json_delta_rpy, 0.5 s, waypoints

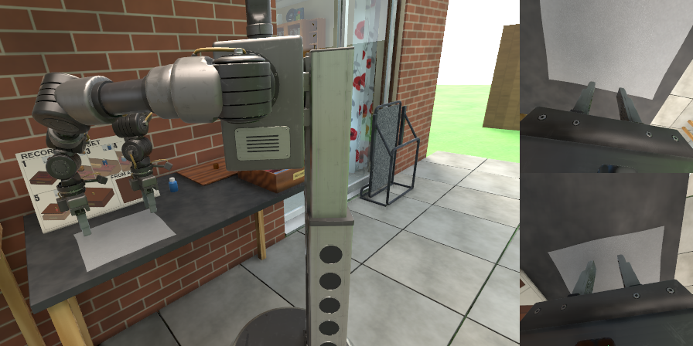R 470 -75 67, 0 0 -100, -70 72 0, 40. L 617 61 67, 0 0 -100, -69 72 0, 40. Base. Camera -5 763 491, 10 -93 -35, -99 -8 -7

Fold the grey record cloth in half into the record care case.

{"right": {"position": {"x": 2.6, "y": -0.7, "z": -54.3}}, "left": {"position": {"x": 2.5, "y": -0.8, "z": -54.0}, "rotation": {"roll": -0.5, "pitch": -0.1, "yaw": 0.1}}, "base": {"forward": 0.1, "left": 0.0, "turn_left": 0.0}}
